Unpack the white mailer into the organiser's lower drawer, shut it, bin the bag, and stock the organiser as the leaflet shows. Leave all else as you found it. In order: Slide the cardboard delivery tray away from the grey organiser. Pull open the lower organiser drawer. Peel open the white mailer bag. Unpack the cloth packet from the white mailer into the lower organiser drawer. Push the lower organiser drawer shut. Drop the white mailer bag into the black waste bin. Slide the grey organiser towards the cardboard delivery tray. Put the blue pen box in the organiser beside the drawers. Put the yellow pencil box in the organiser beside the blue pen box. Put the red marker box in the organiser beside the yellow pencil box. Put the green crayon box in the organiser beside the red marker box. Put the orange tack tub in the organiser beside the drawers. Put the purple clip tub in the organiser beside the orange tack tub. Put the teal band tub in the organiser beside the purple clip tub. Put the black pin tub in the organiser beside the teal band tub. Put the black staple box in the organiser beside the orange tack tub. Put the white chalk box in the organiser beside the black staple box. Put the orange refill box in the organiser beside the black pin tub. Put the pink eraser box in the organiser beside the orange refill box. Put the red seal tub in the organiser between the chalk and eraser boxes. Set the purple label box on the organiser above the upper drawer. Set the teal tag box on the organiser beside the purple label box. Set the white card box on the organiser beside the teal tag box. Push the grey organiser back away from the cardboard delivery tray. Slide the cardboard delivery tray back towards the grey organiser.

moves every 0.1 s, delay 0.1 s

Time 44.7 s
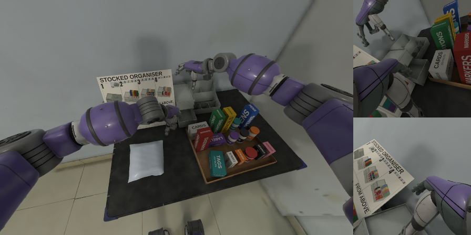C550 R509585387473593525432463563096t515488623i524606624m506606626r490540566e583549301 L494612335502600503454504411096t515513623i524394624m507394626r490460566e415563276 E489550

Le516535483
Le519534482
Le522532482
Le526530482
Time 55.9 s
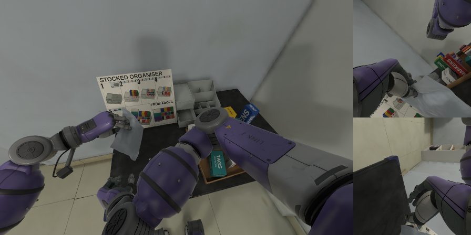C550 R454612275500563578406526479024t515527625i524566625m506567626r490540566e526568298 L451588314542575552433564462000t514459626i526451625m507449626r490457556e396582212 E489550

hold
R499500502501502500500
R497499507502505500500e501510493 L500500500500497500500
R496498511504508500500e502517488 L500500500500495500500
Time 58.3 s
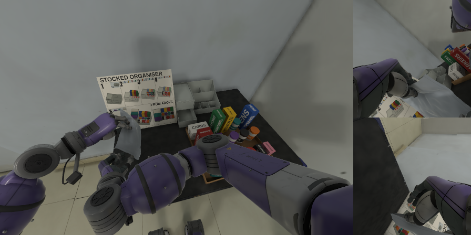C550 R450611294524552582404526511024t515527625i524566625m506567626r490540566e527583286 L451589314532575558440564451000t514459626i526451625m507449626r490457556e397582207 E489550

R499505501
R498504501
R497504501e501505494
R497505501e501508491
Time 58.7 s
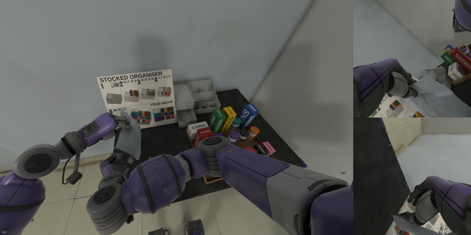C550 R449613295524552582404526511024t515527625i524566625m506567626r490540566e527584285 L451589314532575558440564451000t514459626i526451625m507449626r490457556e397582207 E489550

R497505501e501507492
R498503501e501504495
hold
hold
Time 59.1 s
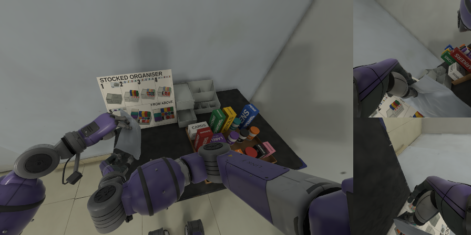C550 R448614295524552582404526511024t515527625i524566625m506567626r490540566e528587282 L451589314532575558440564451000t514459626i526451625m507449626r490457556e397582207 E489550

R500501503
R500502507
R500503509
R500503510
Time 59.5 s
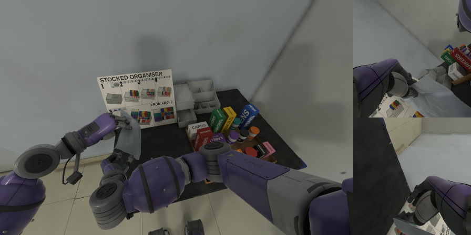C550 R448615297523552582404526511024t515527625i524566625m506567626r490540566e529587283 L451589314532575558440564451000t514459626i526451625m507449626r490457556e397582207 E489550

R500502510
R499500510
R499500511
R499501511
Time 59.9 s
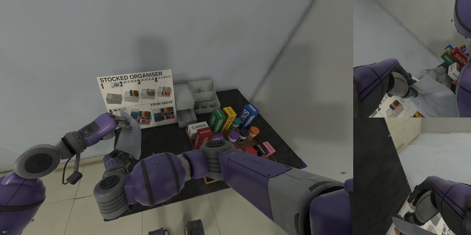C550 R448616302524552582404526511024t515527625i524566625m506567626r490540566e530586284 L451589314532575558440564451000t514459626i526451625m507449626r490457556e397582207 E489550

R499501511
R499500510
R499500506
hold
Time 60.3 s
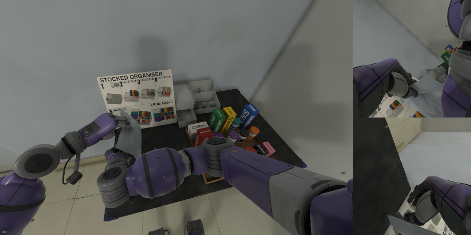C550 R448616306524552582404526511024t515527625i524566625m506567626r490540566e530585285 L451589314532575558440564451000t514459626i526451625m507449626r490457556e397582207 E489550

hold
hold
R497499497
R495497494
R494496492
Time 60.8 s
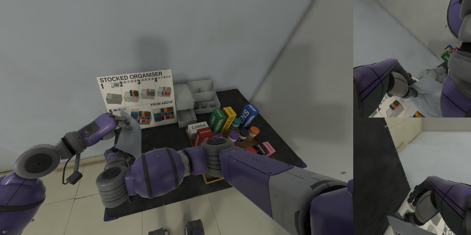C550 R446615305523552582404526511024t515527625i524566625m506567626r490540566e529585285 L451589314532575558440564451000t514459626i526451625m507449626r490457556e397582207 E489550

R496495491
R499493489
R501491486
R502491485
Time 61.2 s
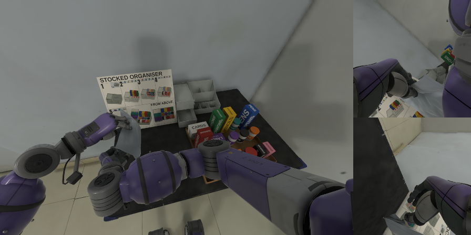C550 R446613301523552582404526511024t515527625i524566625m506567626r490540566e527585284 L451589314532575558440564451000t514459626i526451625m507449626r490457556e397582207 E489550

R503493485e499509489
R505494485e501511488
R506496485e501508491
R506497485e502508489
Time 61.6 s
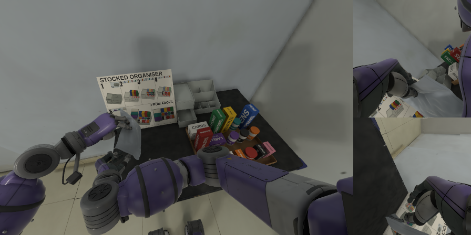C550 R447609294523552582404526511024t515527625i524566625m506567626r490540566e527588280 L451588314532575558440564451000t514459626i526451625m507449626r490457556e397582207 E489550

R506498487e503511485
R504499492e503508489
hold
hold
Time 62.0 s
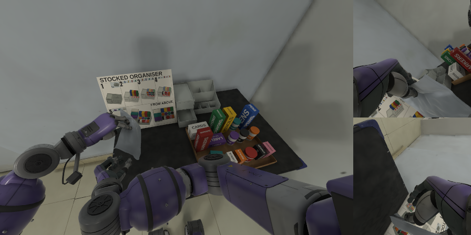C550 R449609290523552582404526511024t515527625i524566625m506567626r490540566e528592275 L451589314532575558440564451000t514459626i526451625m507449626r490457556e397582207 E489550

hold
R502503497
R503507493e504507490
R503509491e505510486
R503509491e505509487
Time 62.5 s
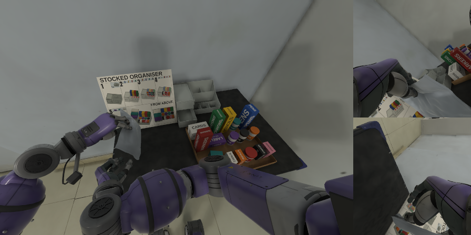C550 R450610288523552582404526511024t515527625i524566625m506567626r490540566e528593273 L451589314532575558440564451000t514459626i526451625m507449626r490457556e397582207 E489550

R503508492e505506491
R503507493
R502505496
hold
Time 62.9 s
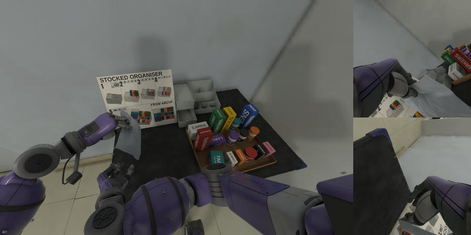C550 R451614285523552582404526511024t515527625i524566625m506567626r490540566e530596269 L451589314532575558440564451000t514459626i526451625m507449626r490457556e397582207 E489550

R500500500
hold
R501500500500499500500t500498500i500502500m500502500
R505501501502496500500t500493500i500507500m500507500
R509502503504491500500
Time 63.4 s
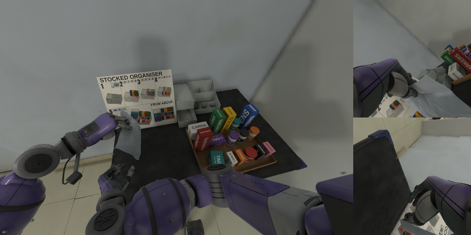C550 R452614284522552583404526510026t515526625i524567625m506568626r490540566e532596270 L451589314532575558440564451000t514459626i526451625m507449626r490457556e397582207 E489550

R513503504505487500500
R514504505506486500500
R513503508506488500500
R510503510505490500500
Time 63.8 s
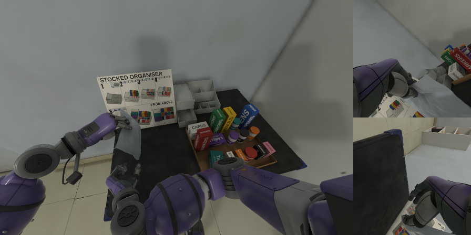C550 R457616287506544589404526494037t515521625i524573625m506574626r490540566e545594276 L451589314532575558440564451000t514459626i526451625m507449626r490457556e397582207 E489550

R504502512502494500500
R500502514501497500500
R498501515
R498501514
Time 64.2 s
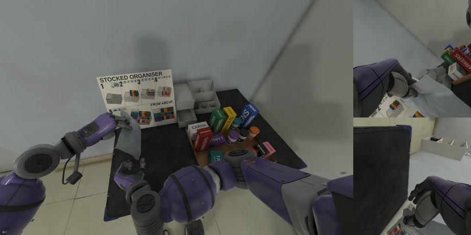C550 R458616292499541591404526488038t515521625i524573625m506574626r490540566e549592279 L451589314532575558440564451000t514459626i526451625m507449626r490457556e397582207 E489550

R498501514e501494508
R498501513e501494508
R499501508
R500500503
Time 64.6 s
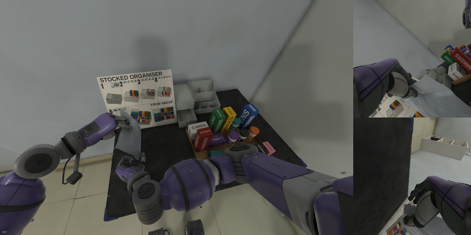C550 R457617297499541591404526487038t515521625i524573625m506574626r490540566e549589282 L451589314532575558440564451000t514459626i526451625m507449626r490457556e397582207 E489550

hold
hold
Rt500505500i500497500m500496500
Rt500507500i500495500m500494500
R500499499i500495500
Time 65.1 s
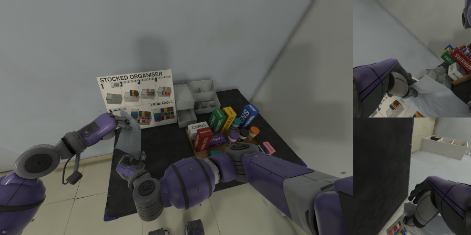C550 R457617298499541591404526487036t515521625i524573625m506573626r490540566e550589283 L451589314532575558440564451000t514459626i526451625m507449626r490457556e397582207 E489550

Rt500506500i500495500m500494500
Rt500505500i500495500m500494500
R500499500t500505500i500495500m500494500
Rt500505500i500495500m500494500
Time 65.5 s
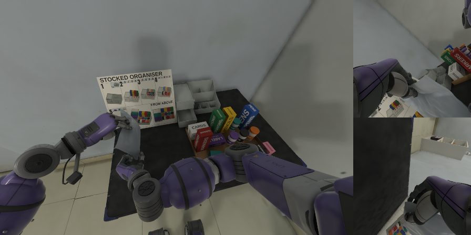C550 R457616298499541591404526487020t515530625i524565626m506564626r490540566e550589283 L451589314532575558440564451000t514459626i526451625m507449626r490457556e397582207 E489550

Rt500505500i500495500m500494500
Rt500505500i500494500m500494500
Rt500505500i500494500m500494500
Rt500505500i500494500m500494500
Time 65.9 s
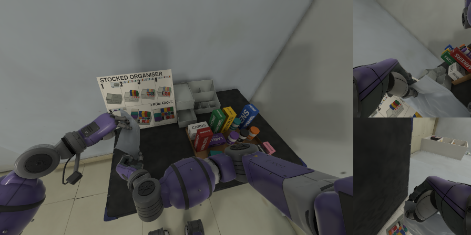C550 R457616298499541591404526487007t515536625i524559626m506557626r490540566e550589283 L451589314532575558440564451000t514459626i526451625m507449626r490457556e397582207 E489550

Rt500506500i500494500m500494500
Rt500506499i500494499m500493499
Rt500507499i500493499m500493499
Rt500508499i500494499
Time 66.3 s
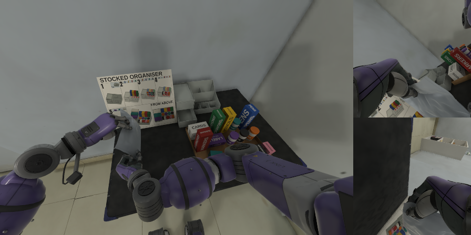C550 R457616298499541591404526487000t515539625i524553626m507552627r490540566e550589283 L451589314532575558440564451000t514459626i526451625m507449626r490457556e397582207 E489550

Rt500503499m499496498
Rt501510497i498496499m499493497r500500499
Rt501511497r500500497
hold
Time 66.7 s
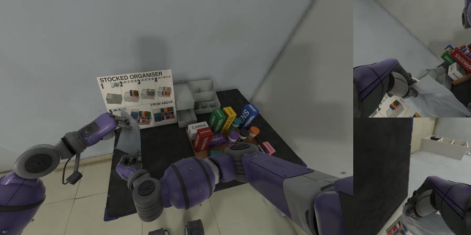C550 R457616298499541591404526487000t515538626i525550626m507550627r490540566e550589283 L451589314532575558440564451000t514459626i526451625m507449626r490457556e397582207 E489550

Ri499496499r500500497
Rr500500497
hold
Rr500501498
